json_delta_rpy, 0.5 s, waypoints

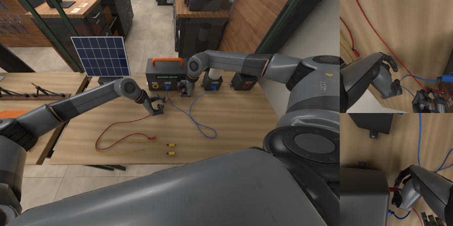R 557 -187 40, 48 56 -67, -53 -43 -73, 0, tips 17 33 108, 25 55 109, 6 45 64, -14 43 57. L 466 -78 60, 13 -93 -33, 41 -25 88, 11, tips 17 -27 108, 26 -66 109, 6 -44 75, -13 -40 67. Base. Head -14 58. Camera 116 -17 547, 51 -13 -85, -24 -97 0

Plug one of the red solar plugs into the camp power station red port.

{"right": {"position": {"x": 5.5, "y": -1.5, "z": -0.7}, "rotation": {"roll": 0.0, "pitch": 0.0, "yaw": -0.1}, "thumb": {"thumb_x": 1.9, "thumb_y": 8.5, "thumb_z": -3.5}, "index": {"index_x": -1.0, "index_y": -7.4, "index_z": -4.7}, "middle": {"middle_x": 0.0, "middle_y": 0.0, "middle_z": 0.5}, "ring": {"ring_x": 0.1, "ring_y": 0.0, "ring_z": -0.1}}, "left": {"position": {"x": 0.2, "y": 0.1, "z": -0.2}, "thumb": {"thumb_x": -0.6, "thumb_y": 0.2, "thumb_z": -0.1}, "index": {"index_x": -0.3, "index_y": -0.2, "index_z": 0.1}, "middle": {"middle_x": 0.0, "middle_y": 0.0, "middle_z": 0.1}, "ring": {"ring_x": 0.0, "ring_y": 0.0, "ring_z": 0.1}}}
